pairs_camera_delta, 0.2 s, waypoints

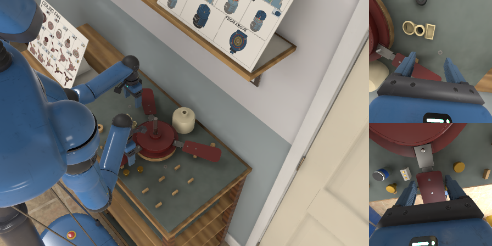R -250 140 1692, -6 63 78, 67 60 -44, 72. L -241 -108 1854, -6 63 77, -66 -61 44, 72. Base. Camera 2284, 6 -63 -78

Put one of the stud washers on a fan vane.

R: position x=+1 y=-6 z=-7 | L: position x=+0 y=+0 z=+0 | base forward=+0 left=+0 turn_left=+0.0
